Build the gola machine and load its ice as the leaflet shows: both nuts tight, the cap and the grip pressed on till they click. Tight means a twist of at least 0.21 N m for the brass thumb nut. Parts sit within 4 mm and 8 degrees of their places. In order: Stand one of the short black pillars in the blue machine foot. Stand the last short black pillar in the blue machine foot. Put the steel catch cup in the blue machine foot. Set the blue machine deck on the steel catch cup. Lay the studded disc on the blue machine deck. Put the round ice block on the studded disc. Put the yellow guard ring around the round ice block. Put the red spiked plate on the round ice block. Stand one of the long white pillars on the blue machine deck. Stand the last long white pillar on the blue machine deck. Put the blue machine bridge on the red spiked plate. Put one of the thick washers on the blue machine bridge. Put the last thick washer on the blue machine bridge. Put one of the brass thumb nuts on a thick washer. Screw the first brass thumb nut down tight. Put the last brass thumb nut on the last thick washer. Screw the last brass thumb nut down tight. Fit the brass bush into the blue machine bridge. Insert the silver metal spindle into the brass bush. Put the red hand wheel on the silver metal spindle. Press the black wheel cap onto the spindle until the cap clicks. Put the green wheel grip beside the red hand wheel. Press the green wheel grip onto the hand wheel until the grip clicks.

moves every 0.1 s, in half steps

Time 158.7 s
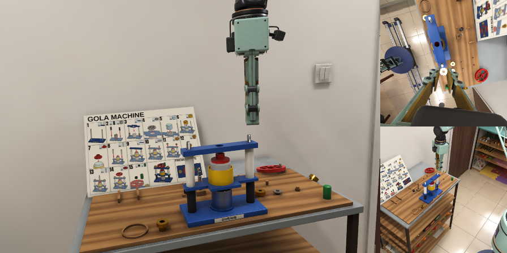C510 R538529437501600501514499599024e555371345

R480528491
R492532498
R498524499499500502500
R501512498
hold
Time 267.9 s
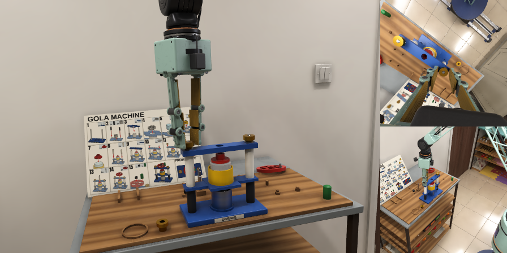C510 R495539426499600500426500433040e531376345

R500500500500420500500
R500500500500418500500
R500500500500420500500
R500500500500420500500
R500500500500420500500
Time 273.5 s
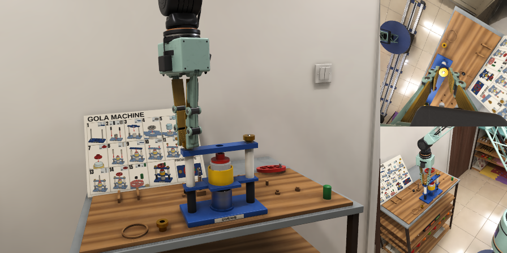C510 R495539426500600500453500588030e531376345

R500500500500580500500
R500500500500580500500
R500500500500580500500
R501500498500578500500
R501500498499578502500
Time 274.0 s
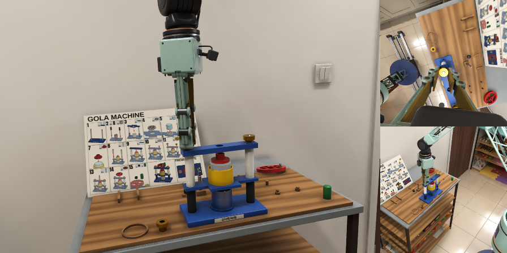C510 R495539426500600500526500597030e531376345

R501500498499580502500
R501500498498580499500
R501500498498580499500
R501500498498578499500
R501500498499552502500
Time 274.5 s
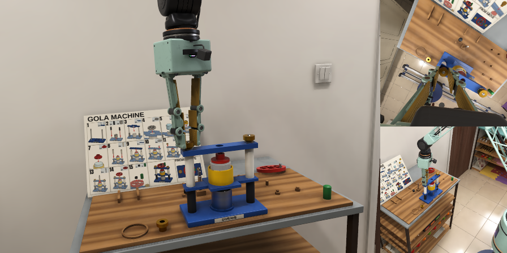C510 R495539426500600500584500555030e531376345

R501500498499520502500
hold
hold
R501500498500518500500
R501500498500538500500
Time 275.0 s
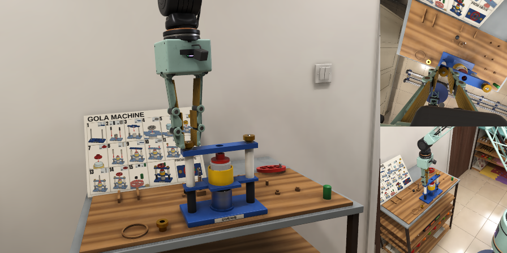C510 R495539426500600501590500543030e531376345

R501500498499546502500
R501500498497546501500
R501500498497546501500
R499500497500546500500
R499500497500544500500
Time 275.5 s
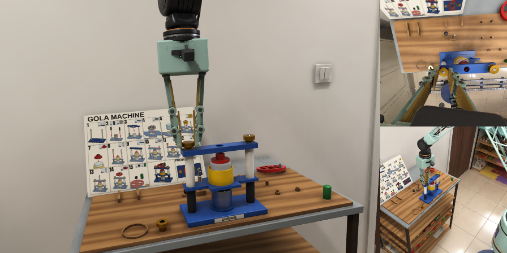C510 R495539426500600501600500500030e531376345

R499500497500544500500
R501500498497546501500
R501500498499546502500
R501500498499546502500
R499500497500544500500
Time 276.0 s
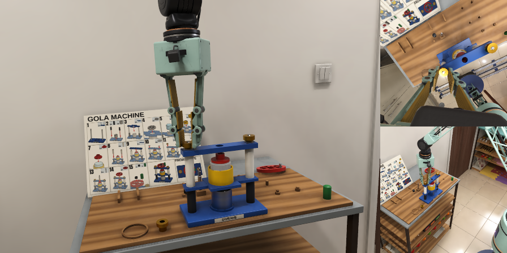C510 R495539426500600500591500459030e531376345

R499500497500534500500
R499498497499522502500
R499498497499516502500
R499498497500516500500
R499498497500516500500
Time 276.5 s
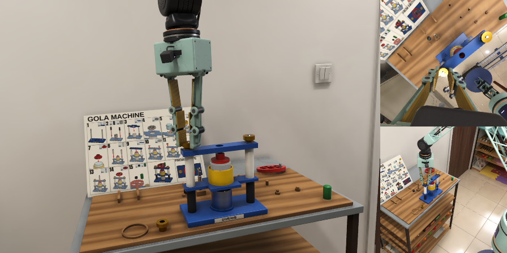C510 R495539426500600500582500443030e531376345

R499498497499518502500
R498498499499528502500
R499498497500538500500
R499498497500532500500
R498498499499522502500
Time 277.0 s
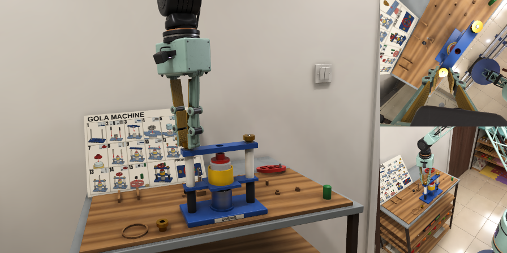C510 R495539426500600500564500423031e531376345

R498498499499518502500
R498498499500518500500
R498498499500518500500
R500500500500494500500
hold
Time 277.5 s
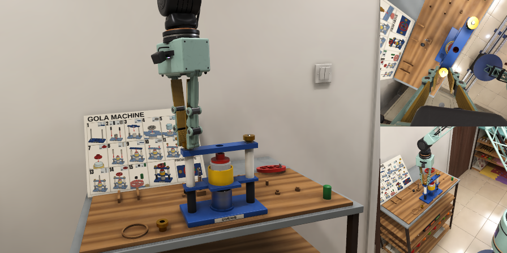C510 R495539426500600500560500420031e531376345

hold
hold
hold
R501500498500510500500
R501500498500522500500
R501500498500530500500
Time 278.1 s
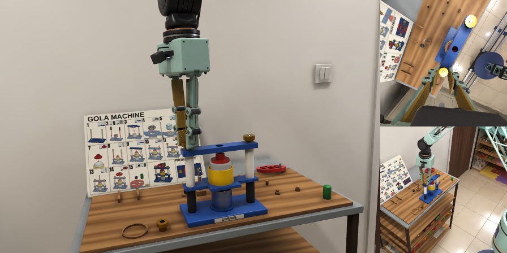C510 R495539426500600500552500415031e531376345

R500500500500530500500
R501500498500518500500
hold
hold
R501500498500502500512
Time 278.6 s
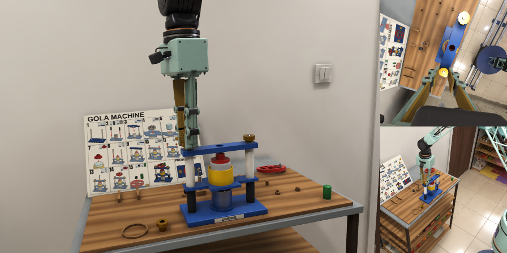C510 R495539426500600500543500410030e531376345

hold
hold
hold
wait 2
R499500502500500500482
hold
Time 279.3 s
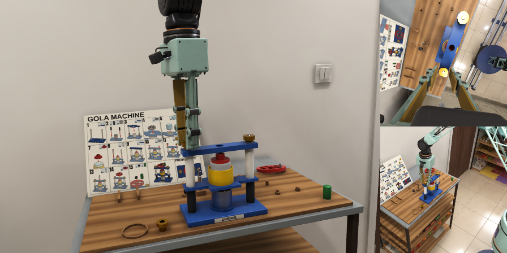C510 R495539426500600501542500409039e531376345

hold
hold
hold
hold
R501500498500506500500
R501500498500518500490
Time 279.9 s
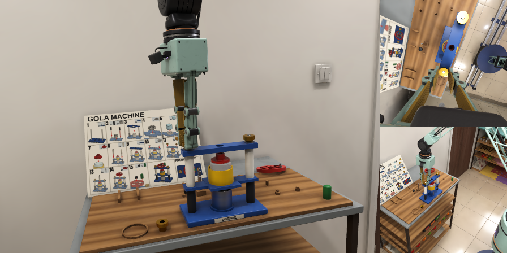C510 R495539426500600501540501408031e531376344

R501500498500526500500
R502500501498528499500
R503500499497528501500
R501500498499530502500
R501500498500524500500
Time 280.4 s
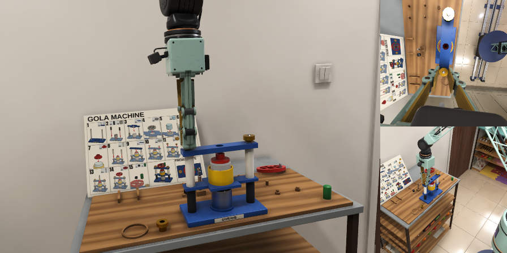C510 R495539426499600500519500402030e531376345

R501500498501514498500
hold
hold
R500500500500500500500
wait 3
R500500500500500500512
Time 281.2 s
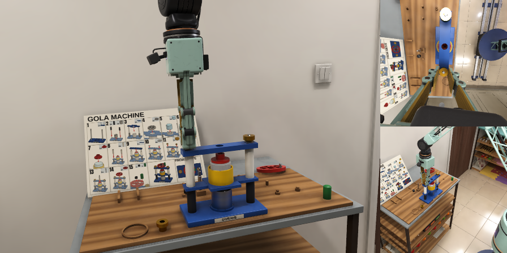C510 R495539426500600500514500401030e531376345

hold
hold
hold
hold
hold
R500484500500504500500
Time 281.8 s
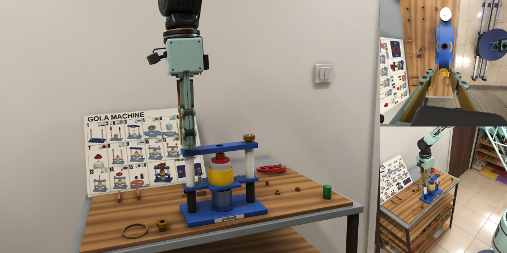C510 R495539426500600500514500401042e531376345

R498468499500504500507
R495458493500500500500
R486464488500496500500
R472478476500494500500
R459496466498490499500
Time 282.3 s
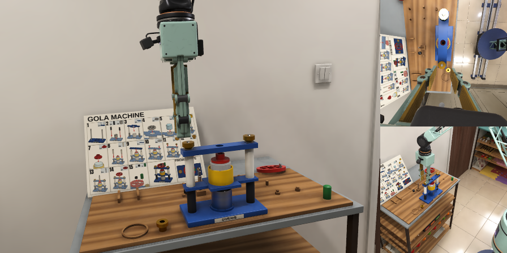C510 R492531423500600501515501401049e531372339

R452514462498486499500
R454526463500486500500
R460536465499486502500
R466546470499486502500
R471558477499486502500
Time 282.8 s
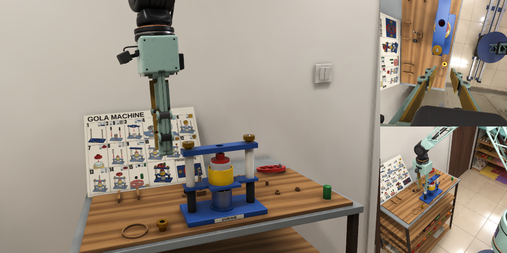C510 R480540413500600500529500404049e523374338

R477564483499486502500
R484576487499484502500
R490586490499482502500
R494590494501480503500
R498588499501480503500
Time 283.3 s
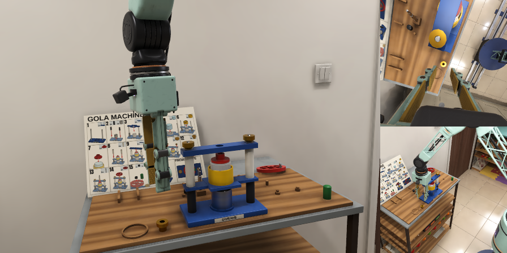C510 R476560410500600499543499410049e515384346

R500578500502486501500
R500560500502492501500
R500538500
R500524500
R500510500
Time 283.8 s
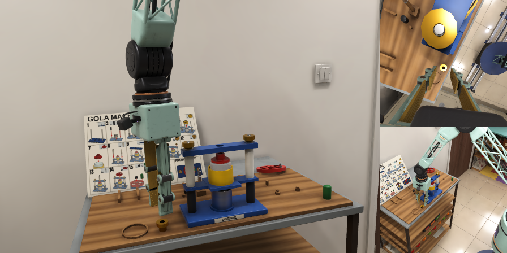C510 R476575410500600499549500413049e511393353

hold
hold
hold
hold
R500514500
R500528500
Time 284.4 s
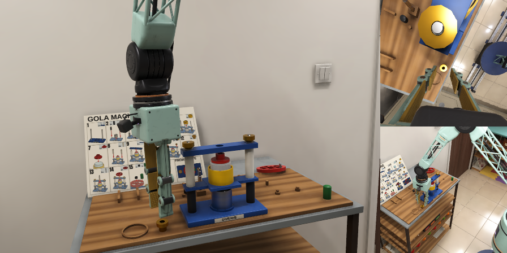C510 R476577410500600500549500413049e511393354

R501540503
R501540503
R499532502
R500520500
R501508498
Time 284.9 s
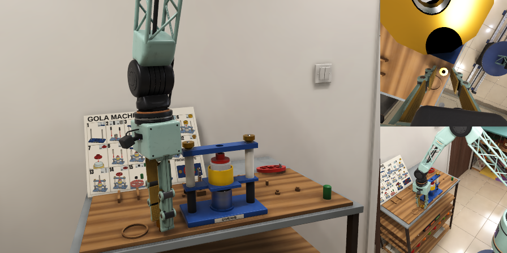C510 R476585411500600500549500413049e508399358

hold
hold
R500500500500498500471
hold
R499500502500500500500
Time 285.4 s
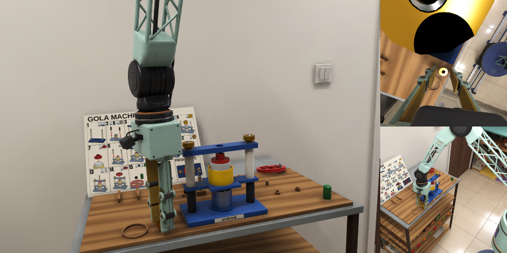C510 R477585411500600500550500413045e508399358

hold
hold
hold
hold
hold
R500484500
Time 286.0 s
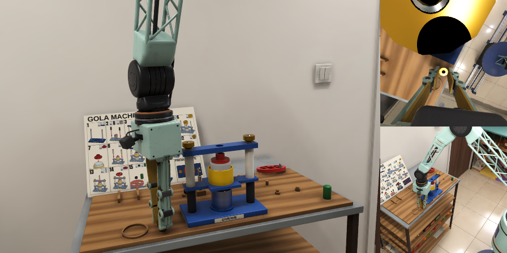C510 R476585411500600500550500413029e508399359

R500464500
R501432498
R501408498500498500500
R501388498498496499500
R500382500498494499500
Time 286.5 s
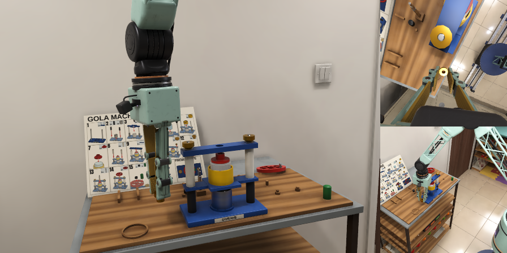C510 R477562411499600501551502414029e514387349

R500392500496494498500
R502404501496496498500
R504420505498496499500
R509432505498496499500
R516440509
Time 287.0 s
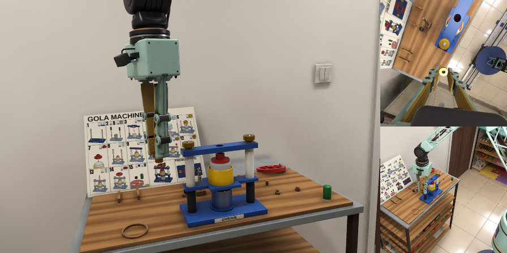C510 R478539411499600501555501416029e522374337

R523448512498498499500
R532454517498496499500
R537462520
R544470524498498499500
R551478528500498500500
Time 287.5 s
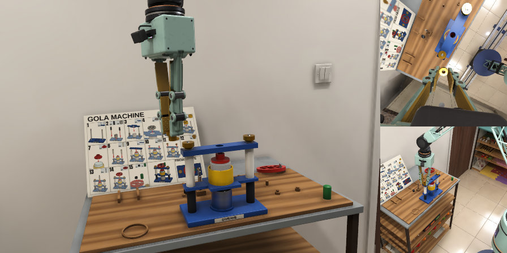C510 R488528416499600500557500418029e529370334

R560486533500496500500
R568492535501496498500
R575498541501496498500
R582500545501496498500
R577502542
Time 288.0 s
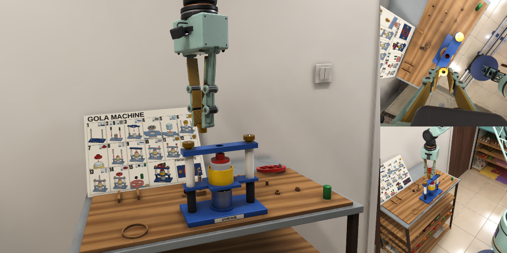C510 R508527427498600499560501420029e540370339

R564506533
R541518520502498496500
R523526512
R509526505502500496500
R502518501
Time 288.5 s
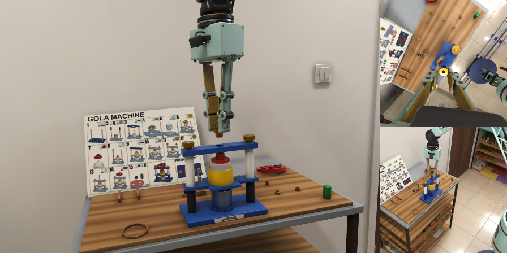C510 R516532431499600499561500420029e544372344

R500510500
hold
hold
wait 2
R498502499
R498506499
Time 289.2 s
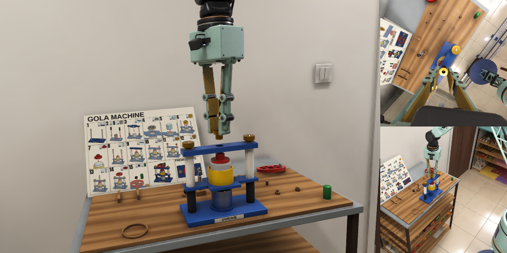C510 R516533431499600500560500420029e543373344

R500510500
R500510500
R500510500
R500508500
R500508500
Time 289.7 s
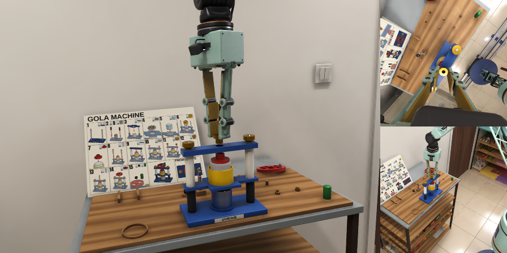C510 R516536431499600500560500420029e543374346

R500508500
R500508500
R500508500
R500506500
R500504500
